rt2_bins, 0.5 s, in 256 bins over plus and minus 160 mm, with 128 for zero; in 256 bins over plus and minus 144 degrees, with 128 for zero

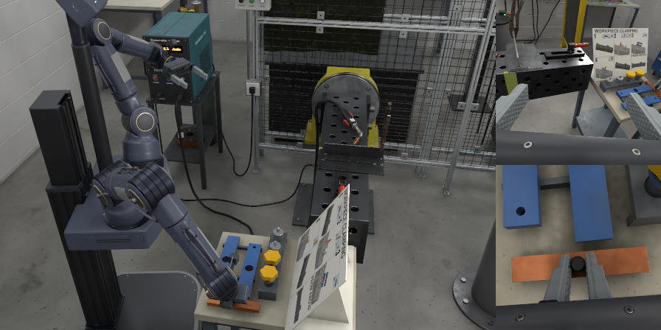R 406 -404 37, 11 49 -87, 98 -22 0, 16. L 263 338 426, 76 -57 -30, -58 -81 6, 110. Base. Camera 453 -1399 1177, 0 83 -55, 100 -2 -2

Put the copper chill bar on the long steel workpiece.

0 132 135 183 128 128 128 254 129 127 128 128 128 128 0 128 128 128
